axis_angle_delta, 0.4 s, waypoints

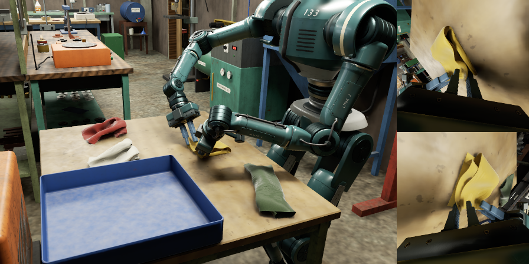R 432 -106 27, -8 67 -74, -66 52 54, 17. L 424 -24 28, -7 -67 -74, 66 52 -54, 17. Base. Camera 873 958 518, -37 -85 -37, -92 40 2

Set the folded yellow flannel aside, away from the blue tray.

right position: -0.5 -6.4 5.5; rotation: -0.76 -0.65 0.00 0.5
left position: -0.4 6.5 5.6
base: 0.0 0.0 0.0
